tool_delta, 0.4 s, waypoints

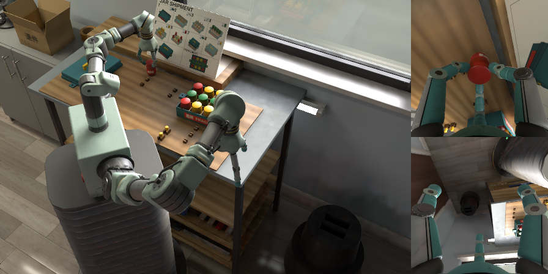R 47 1065 919, 0 100 0, -32 0 95, 142, tips 0 -82 147, 71 41 147, -71 41 147. L -309 1375 1869, -1 100 0, 44 0 90, 41, tips 0 28 146, 25 -14 146, -25 -14 146. Base. Camera 2340, -2 72 70, 100 2 0

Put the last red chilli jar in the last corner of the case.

R500499500500500500500 L497500473499499501482t500480492i474515486m526514487 B500500499
